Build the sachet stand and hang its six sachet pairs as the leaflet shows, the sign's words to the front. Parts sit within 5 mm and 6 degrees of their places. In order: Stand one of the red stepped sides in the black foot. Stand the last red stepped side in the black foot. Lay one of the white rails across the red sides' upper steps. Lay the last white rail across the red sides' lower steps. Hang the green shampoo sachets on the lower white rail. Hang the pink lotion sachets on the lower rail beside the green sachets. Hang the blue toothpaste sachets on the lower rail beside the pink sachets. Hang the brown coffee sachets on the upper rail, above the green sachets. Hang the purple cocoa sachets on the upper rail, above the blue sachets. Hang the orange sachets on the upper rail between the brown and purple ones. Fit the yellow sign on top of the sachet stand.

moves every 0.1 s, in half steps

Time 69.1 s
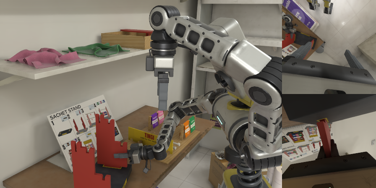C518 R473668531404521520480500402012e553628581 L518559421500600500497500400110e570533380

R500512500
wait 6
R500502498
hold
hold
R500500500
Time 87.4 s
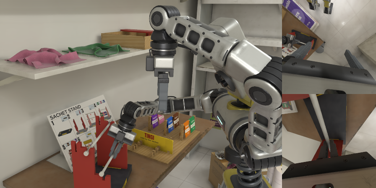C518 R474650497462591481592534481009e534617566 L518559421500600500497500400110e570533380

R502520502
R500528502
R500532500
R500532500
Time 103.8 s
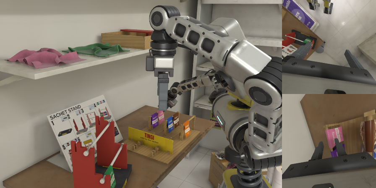C518 R539660670466581548569556455038e609586601 L518559421500600500497500400110e570533380

hold
R493520511498500500519
R484538521
R480544524
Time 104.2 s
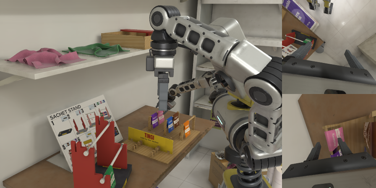C518 R538664672466581547569556454057e605589602 L518559420500600500497500400110e570533380

R484538521
R491520513
hold
hold
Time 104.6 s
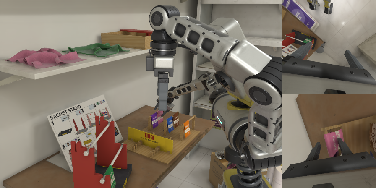C518 R535669675466581547569556454057e599593603 L518559421500600500497500400110e570533380

hold
R500500500502500500461
hold
hold
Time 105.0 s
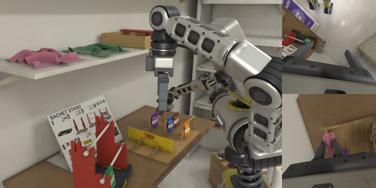C518 R536669675466581548569556455025e600593603 L518559420500600500497500400110e570533380

hold
hold
hold
R507488495
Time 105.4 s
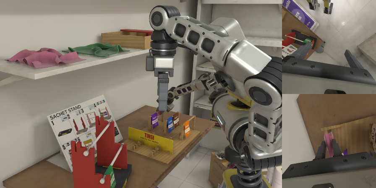C518 R536669675466581548569556455022e600592603 L518559421500600500497500400110e570533380

R519466488498500500495
R532442479
R541430474500498500500e568464484
R535434473
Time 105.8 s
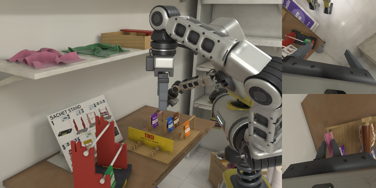C518 R543656670466581547570556455019e610586600 L518559420500600500497500400110e570533380

R525446474496498500500
R502458460486496501500
R476462435474490500500
R454466411462486498500
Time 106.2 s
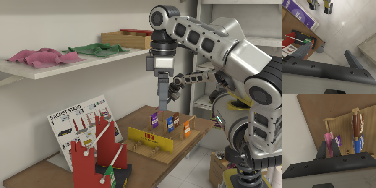C518 R541647659464587534572549451019e617582598 L518559421500600500497500400110e570533380

R440468394454484500500
R433470383452482501500
R433472377454482502500
R436474375458482502500
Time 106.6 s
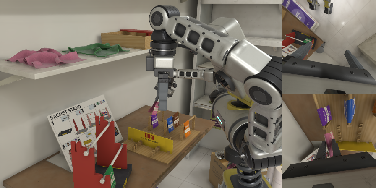C518 R527640633461592497579531447019e613585600 L518559421500600500497500400110e570533380

R438476375460482500500
R440476376462484500500
R442476376464484503500
R446476376468486503500
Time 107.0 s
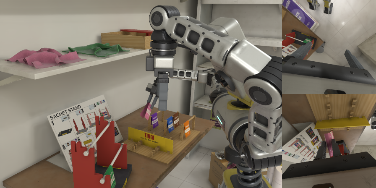C518 R514635606463587467585518450019e605588602 L518559421500600500497500400110e570533380

R448478374472488503500
R450480375474488503500
R452480375478488504500
R456480375482490504500
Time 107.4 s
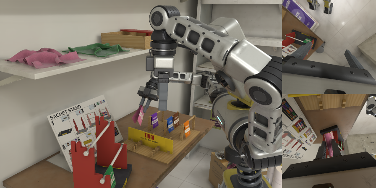C518 R504630578465579449589511456019e596592603 L518559421500600500497500400110e570533380

R458482375485490505500
R460486376489492505500
R462488374493494505500
R464488376497494506500
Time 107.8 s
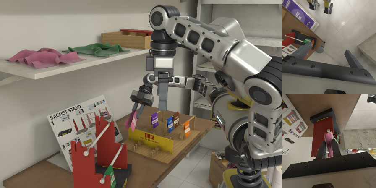C518 R495627550466574442591511460019e585596602 L518559421500600500497500400110e570533380

R466492376504496504500e425516487
R468496376512498505500e414512478
R472500377520498506500e401506466
R475508379528500505500
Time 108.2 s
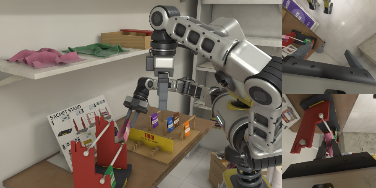C518 R489627523464579450591519464019e565599597 L518559421500600500497500400110e570533380

R477512383540504506500
R482520394552508505500
R486526410562510504500
R490530433566510504500
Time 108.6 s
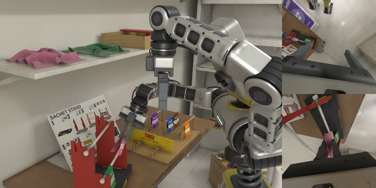C518 R485632501460591489589536471019e537596577 L518559420500600500497500400110e570533380

R494532457566512502500
R496530478558510502500
R497526492544508500500
R498520500526506500500
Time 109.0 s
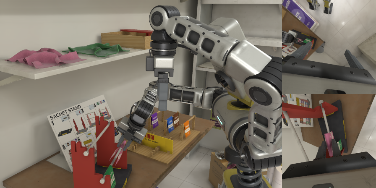C518 R484638497459587528586547481019e524592553 L518559420500600500497500400110e570533380

R498510502510502499500
hold
hold
hold
R500504500502500500500
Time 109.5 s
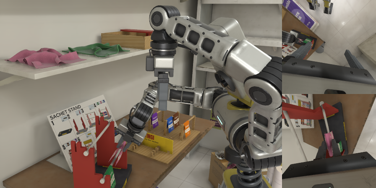C518 R484639497459586530586547482019e523592551 L518559421500600500497500400110e570533380

R496510502e499494494
R485528505502500498500e498506496
R475546506e498522498
R471558507500500500500e498526496
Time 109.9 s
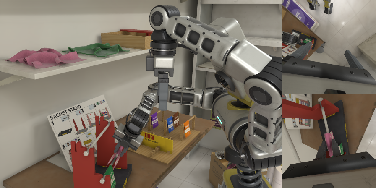C518 R480646498460586531587546482019e523594550 L518559421500600500497500400110e570533380

R469560507
R471556505
R475546506
R485528505
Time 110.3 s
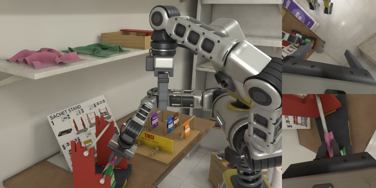C518 R474657499460586531587547482020e522599549 L518559421500600500497500400110e570533380

hold
hold
hold
R500502500
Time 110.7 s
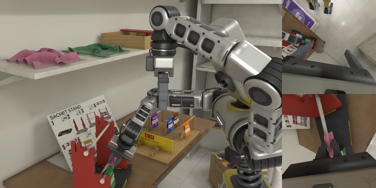C518 R474658500460586531587547482021e522600549 L518559421500600500497500400110e570533380

hold
hold
hold
R500500500500500500532
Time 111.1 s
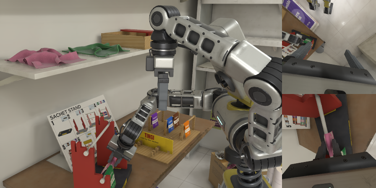C518 R474658500460586531587547482021e522600549 L518559421500600500497500400110e570533380

hold
hold
hold
R506486499
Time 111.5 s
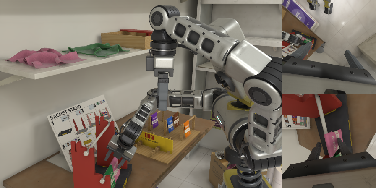C518 R474658500460586531587547482053e522600549 L518559421500600500497500400110e570533380

R518464496
R526450500
R527450511496502498500
R531456537490506495500
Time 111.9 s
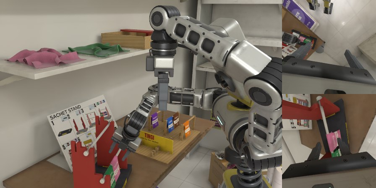C518 R480648501461587529587545481053e523596552 L518559420500600500497500400110e570533380

R536464570485508491500
R543474597481510488500
R548488611481510486500e576492614
R549498613483510486500
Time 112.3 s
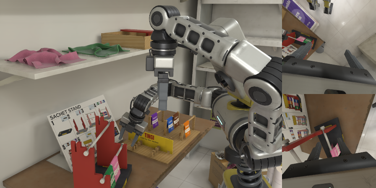C518 R489643523471594520589534469053e535594574 L518559421500600500497500400110e570533380

R551504613483510486500
R553510614485510487500
R553512614487510489500
R553514614489508489500
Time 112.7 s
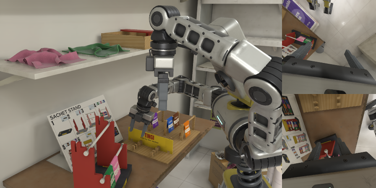C518 R501645547481598510589522459053e557595593 L518559421500600500497500400110e570533380

R555516614491508489500
R558516612493508489500
R558518612493508491500
R558518612495506491500
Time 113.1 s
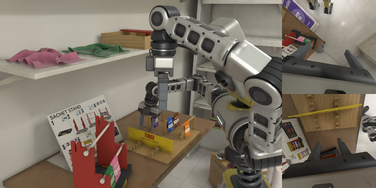C518 R513649572488599504587513453053e582595602 L518559421500600500497500400110e570533380

R558516612495506491500
R560516610495506491500
R560516610497506494500
R560518610499504494500e561496496
